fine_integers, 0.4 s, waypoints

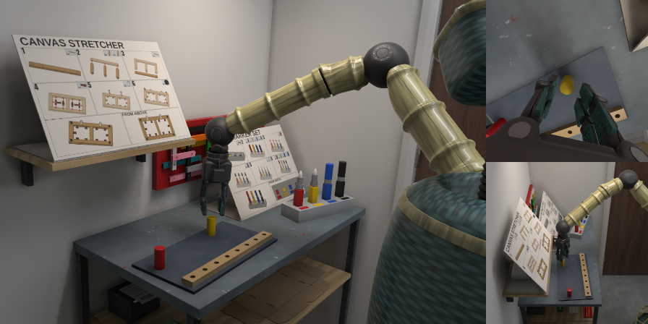R 816 -74 896, 2 5 -100, -49 -87 -6, 40. Base. Camera -167 715 1368, 71 -65 -25, -66 -75 5
81604,-7424,89577,-29844,7891,-158,4030,0,0,0

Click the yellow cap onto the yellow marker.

81805,-7292,84921,-29852,7891,-144,4028,9,1,-3
